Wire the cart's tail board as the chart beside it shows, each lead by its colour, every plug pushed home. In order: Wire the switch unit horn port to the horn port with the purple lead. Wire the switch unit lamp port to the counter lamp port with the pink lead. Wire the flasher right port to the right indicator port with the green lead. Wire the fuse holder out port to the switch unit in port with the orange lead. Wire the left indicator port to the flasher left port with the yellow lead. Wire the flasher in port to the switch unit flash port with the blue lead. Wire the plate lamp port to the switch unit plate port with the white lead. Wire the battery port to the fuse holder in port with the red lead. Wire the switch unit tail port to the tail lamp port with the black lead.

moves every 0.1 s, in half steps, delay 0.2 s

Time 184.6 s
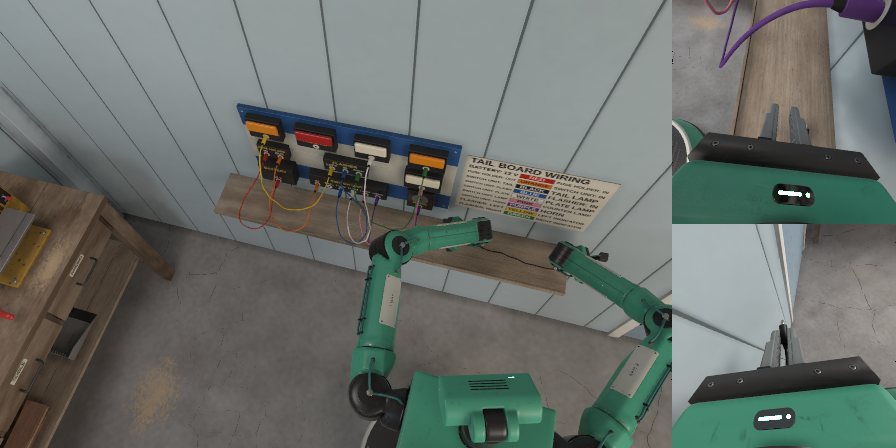C563 R685920411571570500500499400011e681833339 L547920449433571524534500594016e511836399

L536508526502506501500
L532508524502504501500
L520514513501504498500
L509518505
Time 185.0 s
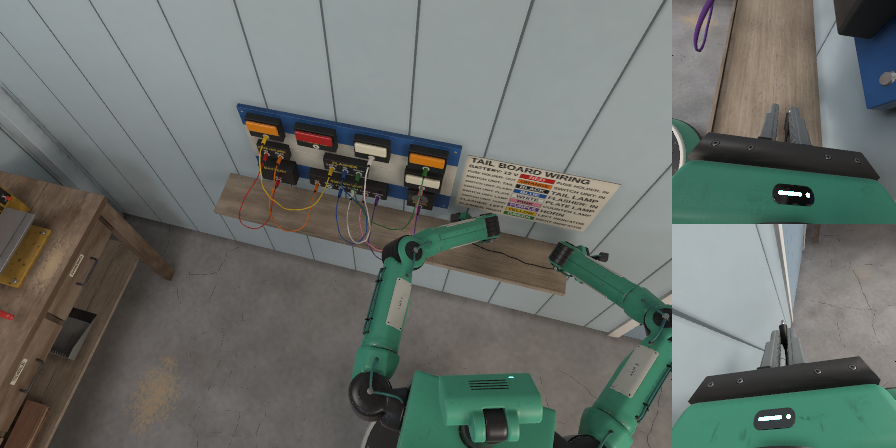C563 R685921411571570500500499400011e681833339 L555922455434570526537500593016e519840397

L500518500
L499516497500500500500
L496508498
hold
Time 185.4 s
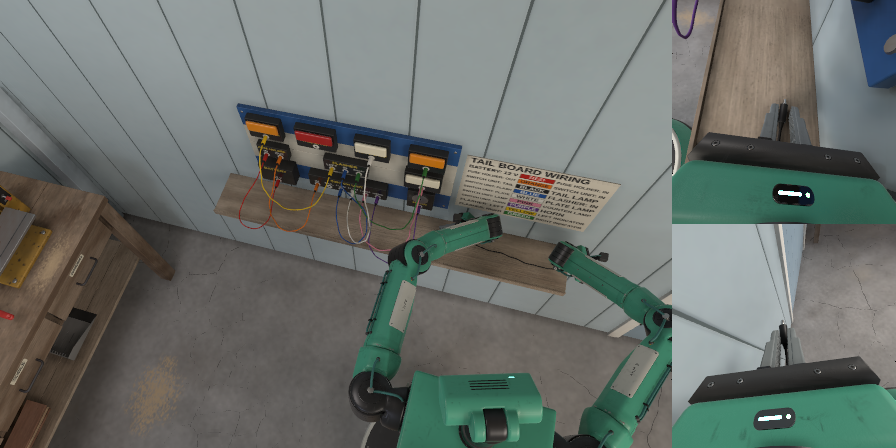C563 R685921411571570500500499400011e681833339 L557926457435571527538500593016e524844395

L496500498500500500483
hold
hold
hold
